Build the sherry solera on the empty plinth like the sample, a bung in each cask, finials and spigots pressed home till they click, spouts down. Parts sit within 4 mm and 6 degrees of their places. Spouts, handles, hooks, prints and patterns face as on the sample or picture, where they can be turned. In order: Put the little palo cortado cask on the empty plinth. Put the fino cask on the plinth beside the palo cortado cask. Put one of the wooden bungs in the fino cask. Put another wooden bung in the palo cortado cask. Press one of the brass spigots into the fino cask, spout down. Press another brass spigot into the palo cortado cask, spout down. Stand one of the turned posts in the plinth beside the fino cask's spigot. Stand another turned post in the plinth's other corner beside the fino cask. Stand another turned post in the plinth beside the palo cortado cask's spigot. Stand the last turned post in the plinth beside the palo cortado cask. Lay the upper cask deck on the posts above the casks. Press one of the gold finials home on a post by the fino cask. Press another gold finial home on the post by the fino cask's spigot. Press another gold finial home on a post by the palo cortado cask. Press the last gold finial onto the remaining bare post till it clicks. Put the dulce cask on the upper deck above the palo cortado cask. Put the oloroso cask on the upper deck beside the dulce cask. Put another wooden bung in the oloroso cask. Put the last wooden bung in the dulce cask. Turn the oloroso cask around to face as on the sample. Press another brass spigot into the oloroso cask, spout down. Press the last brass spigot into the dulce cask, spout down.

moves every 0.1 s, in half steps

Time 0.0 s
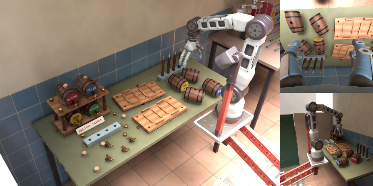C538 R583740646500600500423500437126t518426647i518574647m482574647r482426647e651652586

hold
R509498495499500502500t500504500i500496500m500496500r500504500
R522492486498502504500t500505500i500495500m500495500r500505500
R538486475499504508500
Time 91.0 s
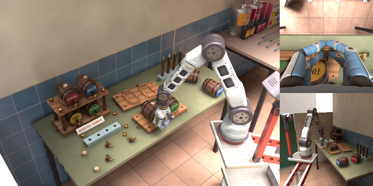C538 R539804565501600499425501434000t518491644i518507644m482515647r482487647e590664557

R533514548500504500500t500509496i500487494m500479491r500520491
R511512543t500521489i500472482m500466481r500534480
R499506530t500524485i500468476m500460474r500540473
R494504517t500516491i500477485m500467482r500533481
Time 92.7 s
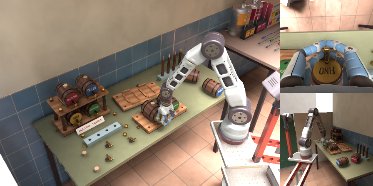C538 R543807574501600499423501436000t518492644i518506644m482515647r482487647e590665562

Rm500494498
Rt500506498i500492497m500484494r500516493
Rt500518491i500476486m500469484r500530483
Rt500525486i500467477m500459474r500540473
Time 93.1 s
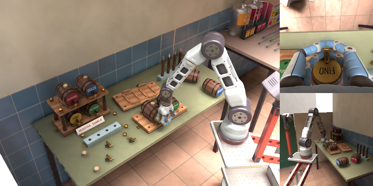C538 R543807574501600499423501436000t518494643i518504643m482514646r482488647e590665562

Rt500519488i500473481m500463477r500537476
Rt500512493i500482489m500472485r500529484
Rt501505497i500491495m500481491r500520491
Rt501498501i500500501m500491497r500510497
Rt500495502i500505502m500495498r500506498
hold
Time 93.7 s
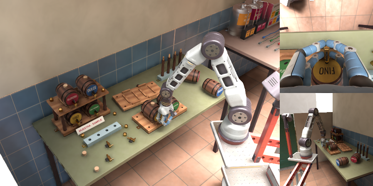C538 R543807574501600499423501436001t518491644i518507644m482515647r482487647e590665562

Rt500500499i500500499m500491497r500510496
Rt500513493i500483490m500475488r500525487
Rt500523487i500469480m500462477r500537476
Rt500521488i500471481m500461476r500538475
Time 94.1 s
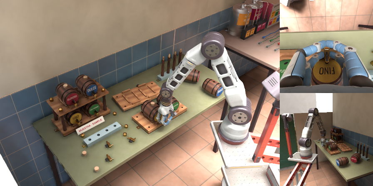C538 R543807574501600499423501436000t518495642i518504642m482513646r482488646e590665562

Rt500513493i500480489m500470484r500530483
Rt500506497i500489495m500479490r500521490
Rt500499500i500499500m500488495r500512495
Rt500495502i500505503m500495498r500505498
hold
Rr500506498
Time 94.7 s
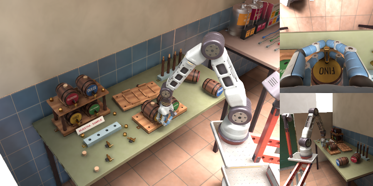C538 R543807574501600499423501436002t518490644i518508645m482515647r482487647e590665562

Rt500509496i500488494m500481492r500519492
Rt500520490i500473483m500467482r500533482
R501500503t500524485i500467476m500460474r500540473
R500498504t500516491i500477485m500467481r500532481
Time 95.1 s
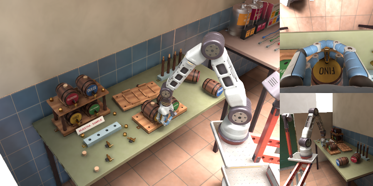C538 R543807574501600499423501436000t518495643i518504643m482514646r482489646e590665562

R498498504t500509495i500486492m500476488r500524488
R496498505t500502499i500495498m500485494r500514494
R496500505t500495501i500505502m500494498r500505498
R495500506t500495501m500494498
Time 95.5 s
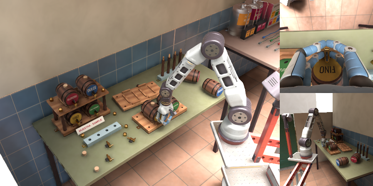C538 R542807575501600499423501436000t518493643i518506644m482514647r482487647e590665562

Rt500497501r500506498
R498502504t500510496i500487494m500480491r500521491
R499502502t500521490i500472483m500466481r500534480
Rt500523486i500468477m500460474r500540473
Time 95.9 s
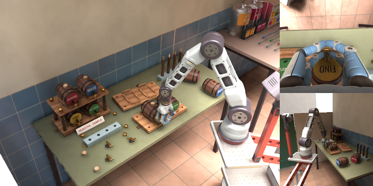C538 R542807576501600499423501436000t518494643i518505643m482514646r482488646e590665563

Rt500516491i500477485m500467481r500532481
Rt500508495i500486492m500476488r500524488
Rt500501499i500495498m500485494r500514494
Rt500495502i500505503m500495499r500505499
Rm500494498r500505498
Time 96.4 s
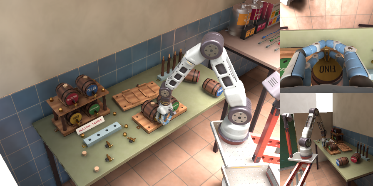C538 R542807576501600499423501436000t518491644i518507645m482515647r482487647e590665563

Ri500504502m500494498r500506498
Rt500503499i500496498m500489496r500511496
Rt500515493i500479488m500474487r500526486
Rt500524486i500467477m500461476r500539475
